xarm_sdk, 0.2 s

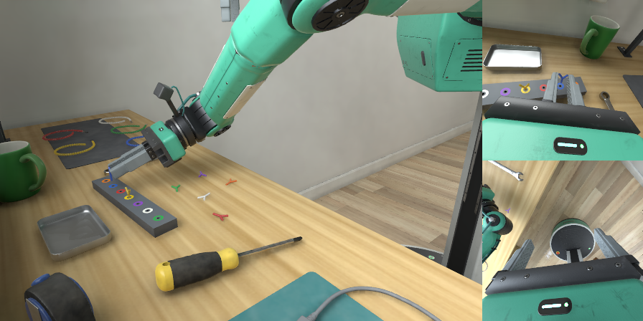R 577 25 309, 0 0 -100, 0 -100 0, 110. L 742 364 49, 77 53 -37, 57 -82 1, 17. Camera 417 891 286, 16 -91 -37, -99 -16 -4
right.set_servo_cartesian([577.5, 25.5, 308.9, 179.9, 0.1, 0.0])
right.set_gripper_position(850)
left.set_servo_cartesian([742.3, 364.2, 48.5, 178.1, -68.3, 36.5])
left.set_gripper_position(128)

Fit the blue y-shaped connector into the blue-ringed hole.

right.set_servo_cartesian([577.4, 25.6, 308.8, 179.9, 0.1, 0.0])
left.set_servo_cartesian([742.0, 364.1, 43.6, 178.1, -68.2, 36.5])
left.set_gripper_position(100)
